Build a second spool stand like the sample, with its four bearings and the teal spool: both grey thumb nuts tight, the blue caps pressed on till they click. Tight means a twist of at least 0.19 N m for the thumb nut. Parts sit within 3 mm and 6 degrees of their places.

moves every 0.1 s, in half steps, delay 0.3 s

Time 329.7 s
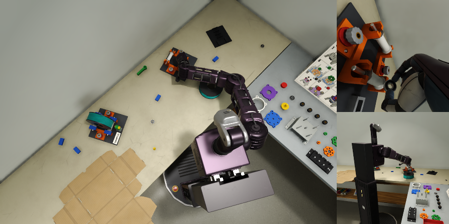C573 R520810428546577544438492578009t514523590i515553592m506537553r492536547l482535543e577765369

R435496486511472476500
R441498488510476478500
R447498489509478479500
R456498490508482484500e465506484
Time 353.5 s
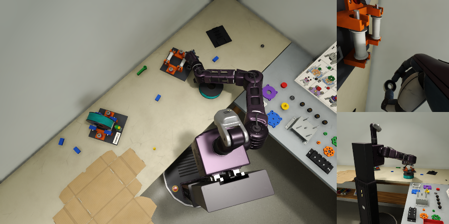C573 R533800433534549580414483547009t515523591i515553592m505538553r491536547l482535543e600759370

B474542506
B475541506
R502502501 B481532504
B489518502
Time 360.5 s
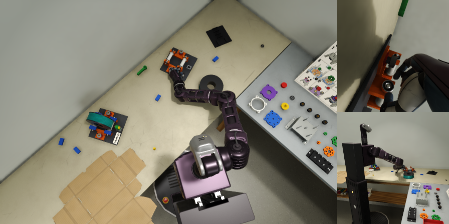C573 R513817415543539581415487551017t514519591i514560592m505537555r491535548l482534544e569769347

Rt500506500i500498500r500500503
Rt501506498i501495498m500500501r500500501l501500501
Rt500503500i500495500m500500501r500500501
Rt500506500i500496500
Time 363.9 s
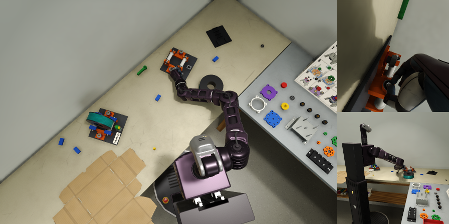C573 R513817417537539584411488544000t515531590i515548592m505536563r492534556l482533551e572769347

R500500500501494498500
R503500499504474498500
R503500499504466498500
hold
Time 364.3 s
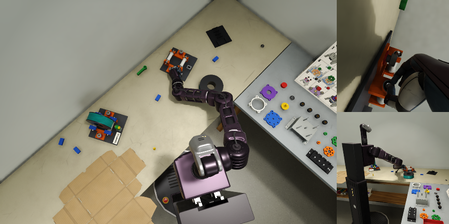C573 R513817417550541576420488559000t514531591i515548591m505536563r492534556l482533551e566770347

R499498502499506502500
R499498502499518502500t500499500
Rt500498501
R500500500500504500500
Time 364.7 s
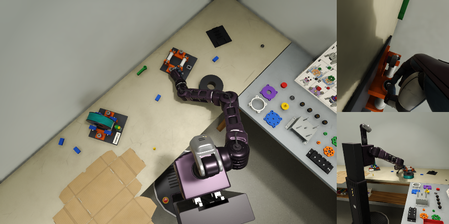C573 R513818417537539584411488544000t514532590i515549592m505536563r492534556l482533551e572769347

hold
Ri500500501
hold
R502500504
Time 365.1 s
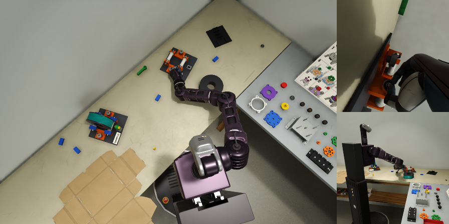C573 R513817417543540581415487551000t514531590i515548591m505536563r492534556l482533551e569770347

R504500508
R506500509
R498500499
Ri499501501
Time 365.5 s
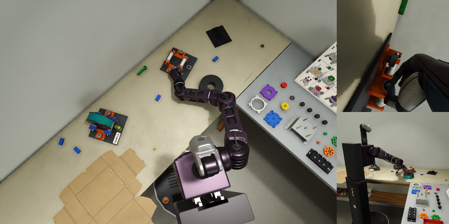C573 R513817417543540581415487551000t514531590i516547592m505536563r492534556l482533551e569770347

Ri499502501
hold
hold
hold
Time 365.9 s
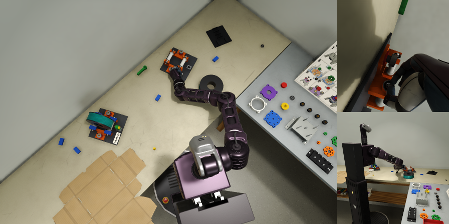C573 R513817417543540581415487552000t515530591i515547592m505536563r492534556l482533551e569770347

hold
R497488491t500491501i499510500
R493478481500498500500t499483501i497519499
R492470480t499486500i498515499
R491468485t499493499i499507499
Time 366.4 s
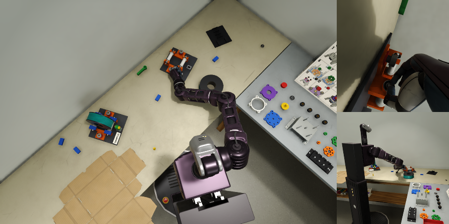C573 R513817417543540581415487552000t515530591i515548592m505536563r492534556l482533551e569770347

R492476490i500499500
R496490495
hold
hold
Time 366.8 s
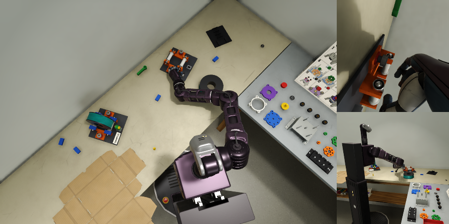C573 R512812414542540581415487551022t514516591i513565591m505536563r492534556l482533551e571768347

hold
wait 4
R501514503t501512500i501488500
R503528507
R504532508i501488500
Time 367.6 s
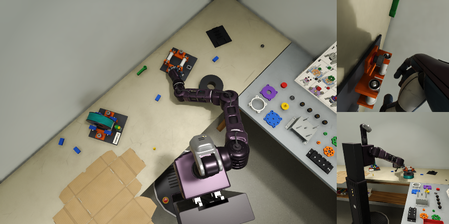C573 R511811413543540581415487551021t513516591i514562591m505536563r492534556l482533551e572768348

R501526506t501506500
R501514503
Rt500500499
R499498497t500497498i501495498m500500499r500500499l500500499
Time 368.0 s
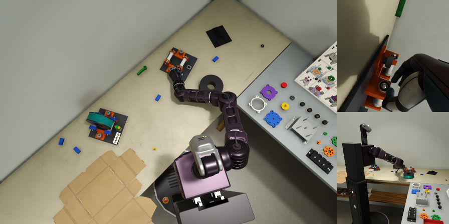C573 R512816415543540581415487551003t514527591i515550592m505536563r492534556l482533551e570770347

Rt500499500i500499500m500501500r500501500
Rt501503499i501496498m500500499r500500499
R500500500t500503501i500502501m500500501r500500501
R502500504t500504498i500497498m500500499r500500499
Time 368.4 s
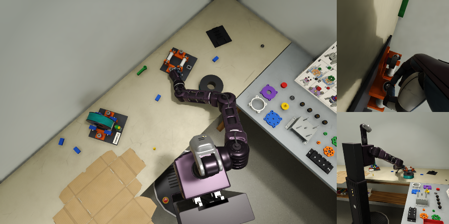C573 R512818415543540581415487551001t515528590i516547591m505536562r492534555l482533550e569771346

R503498507t499501501i499502501m500500501r500500501
R504496508
R503498507m500500501
R504498508
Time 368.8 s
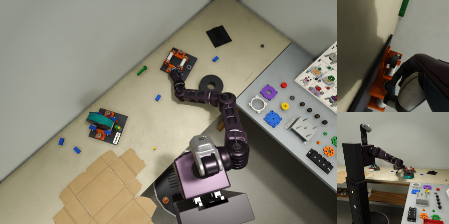C573 R513818416542540581415487551000t515531590i516547591m505536562r492534555l482533550e570771346

R503498507t500499500
R503500507501502498500
R496502495500500500500
R497500493500500500500i500501501
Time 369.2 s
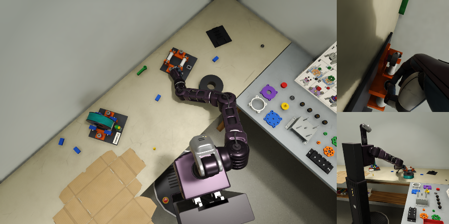C573 R513818418542540581415487551000t514532590i515548591m505536563r492534556l482533550e570771346

R498500496
hold
hold
hold
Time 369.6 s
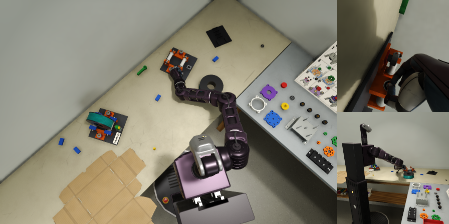C573 R513818418543540581415487551000t514531590i515548592m505536563r492534556l482533550e570771346

R493490486t499488500i498512499
R488478475t499486500i498514499
R488468475
R492466483t500494500
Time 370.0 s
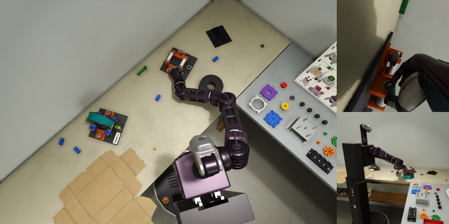C573 R513818417543540581415487551000t514531590i515548592m505536563r492534556l482533550e569771346

R494476491
hold
hold
hold
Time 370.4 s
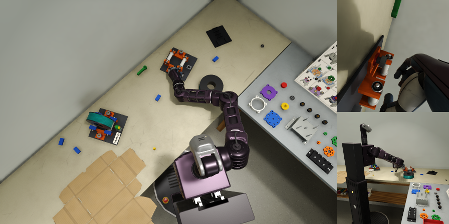C573 R511812413543540581415487551020t513517590i514562591m505536563r492534556l482533550e571770347

R502512504t501506500i501495500
R505524511t501512500i501489500
R505530511i501489500
R503526507t500508500i501490500
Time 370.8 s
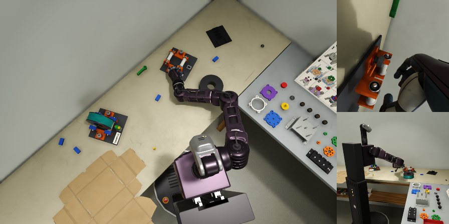C573 R511812413543540581415487551020t514517590i514562591m505536563r492534556l482533550e571769347

R502516501t500504500i500495500
Rt500503500i500497500
Rt500496499i501496499m500500499r500500499
Rt500498500i500499500
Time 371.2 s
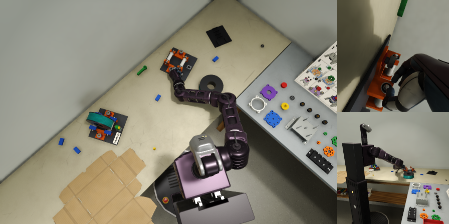C573 R512817416543540581415487551002t515529591i515550591m505536563r492534556l482533550e570772346

Rt500501499i500497499
R500498500t500503501i500501501
R502498504t501504498i501496498
R503498507t500501501i500502501m500500501
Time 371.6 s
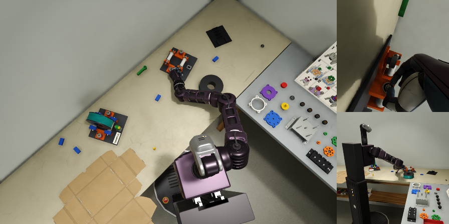C573 R512818416543540581415487551002t515528590i516547591m505536562r492534555l482533550e570772346

R503498507
R503498507
R503498507
R503498507
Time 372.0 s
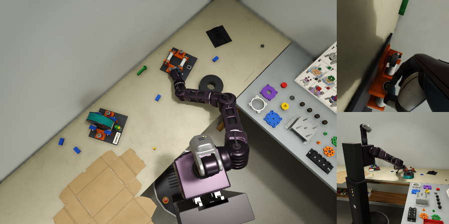C573 R513818417543540581415487551000t515531590i516546591m505536562r492534555l482533550e570772346

R501498503501502498500t500500499
R498500499500500500500
R498500499500500500500i499500500
Rt499501500
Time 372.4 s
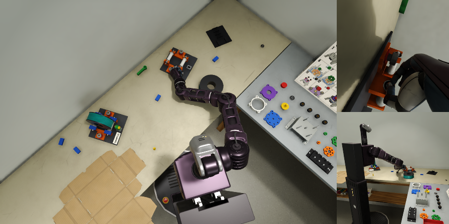C573 R513818418543540581415487551000t515531591i516548592m505536563r492534555l482533550e570772346

Ri499501500
hold
hold
hold
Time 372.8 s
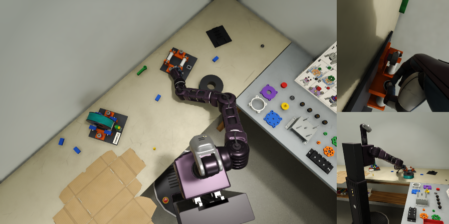C573 R513818418543540581415487551000t515531590i515548591m505536563r492534555l482533550e570772346

R493490486t500492501i499509501
R486478474t499483502i497518500
R484468473t499486500i498514500
R489466481i499507499
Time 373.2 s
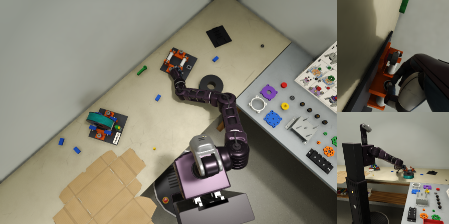C573 R513818418543540581415487551000t514531590i515548591m505536563r492534555l482533550e570772346

R495476489t500498499
Ri500499500
R498498499
hold
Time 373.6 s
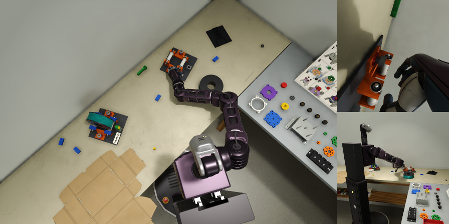C573 R511812413543540581415487551021t513516591i513563591m505536563r492534555l482533550e571770347

hold
R502512504t501512500i501488500
R505526511
R505530511i502488500
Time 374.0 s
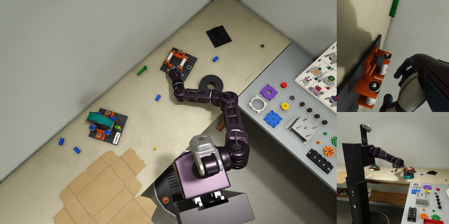C573 R511811413543540581415488551021t514516591i514563592m505536563r492534555l482533550e571770347

R503526507t501505500
R502516501t500503500
Rt499500500
Rt500497498i501495498m500500499
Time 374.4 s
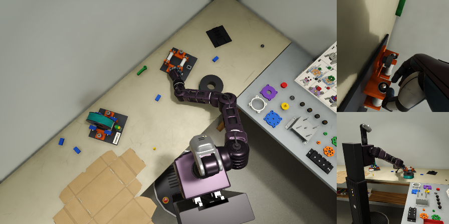C573 R512816416543540581415488551004t514527591i515550592m505536563r492534555l482533550e570772346

Rt500499500i500499500
Rt501503498i500496498
R499498502t500503501i499502501
R499498504t500504498i500497498
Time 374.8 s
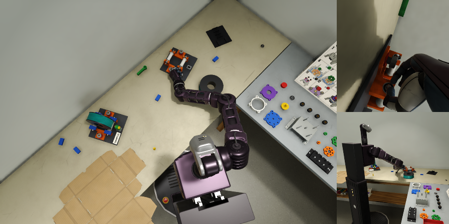C573 R512818416543540581415487551001t514528590i516547591m505536562r492534555l482533550e570773345

R501498506t500501501i500502501m500500501
R503498507
R504498508
R504498508
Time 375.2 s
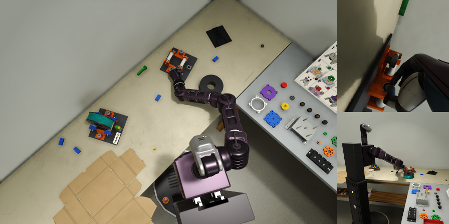C573 R513818416543540581415488551000t515531590i516546591m506536562r492534555l482533550e569773345

R496500495
hold
hold
hold
